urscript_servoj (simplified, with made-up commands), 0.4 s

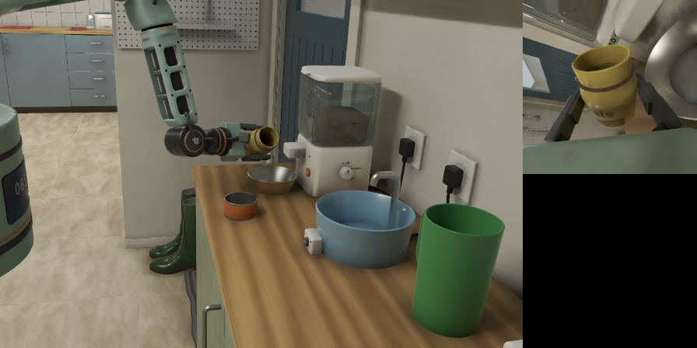R joints -35 73 -14 101 3 -73 -109, 686 279 100, 89 41 -17, 10 -55 -83, 67. Torso joints 311. Camera 401 -932 472, 21 91 -35, 98 -21 4
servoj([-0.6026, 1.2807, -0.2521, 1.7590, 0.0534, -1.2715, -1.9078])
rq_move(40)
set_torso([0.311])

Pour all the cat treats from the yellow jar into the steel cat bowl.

servoj([-0.5034, 1.2678, -0.1394, 1.7511, 0.0072, -1.2936, -1.6660])
rq_move(59)
